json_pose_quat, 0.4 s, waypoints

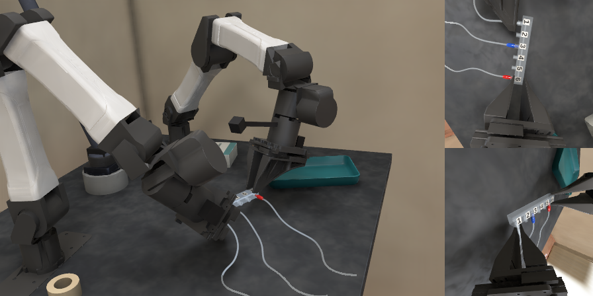R 337 -158 41, 40 57 -72, 42 59 69, 5. L 375 -61 62, -21 -30 -93, -79 61 -2, 17. Camera 593 -820 447, -32 88 -36, 95 31 -7
{"right": {"position": [0.337, -0.158, 0.041], "rotation": [0.113, 0.280, 0.884, 0.355], "gripper": 0.005}, "left": {"position": [0.375, -0.061, 0.062], "rotation": [0.162, 0.432, -0.883, 0.091], "gripper": 0.017}}

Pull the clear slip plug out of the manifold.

{"right": {"position": [0.339, -0.156, 0.040], "rotation": [0.161, 0.268, 0.826, 0.469], "gripper": 0.000}, "left": {"position": [0.376, -0.059, 0.060], "rotation": [0.157, 0.432, -0.884, 0.088], "gripper": 0.007}}
